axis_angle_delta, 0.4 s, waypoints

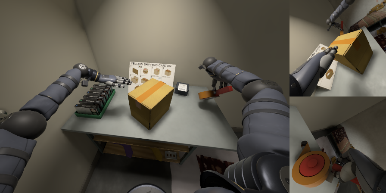R 463 -678 975, -38 8 -92, -21 -98 0, 16, tips 11 27 124, 20 59 125, 1 57 122, -12 56 120, -28 55 109. L 655 -21 1008, -1 -28 -96, 5 96 -28, 30, tips 55 -104 74, 27 -144 97, 5 -153 102, -18 -145 98, -40 -125 83. Base. Head -19 41. Camera 130 -28 1397, 71 -24 -66, -33 -95 0

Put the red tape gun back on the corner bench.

right position: -0.1 -0.2 -6.5; rotation: -0.15 -0.92 -0.37 2.3; gripper: 0.1; thumb: 0.0 3.7 -1.5; index: 0.0 -1.2 -0.5; middle: 0.4 -1.6 -0.8; ring: 0.1 -0.4 -0.1; little: 0.0 0.0 0.0
left position: 0.0 0.0 0.0; thumb: -0.1 0.0 0.0; index: 0.0 0.0 0.0; middle: 0.0 0.0 0.0; ring: 0.0 0.0 0.0; little: 0.0 0.0 0.1
base: 0.0 0.0 0.0
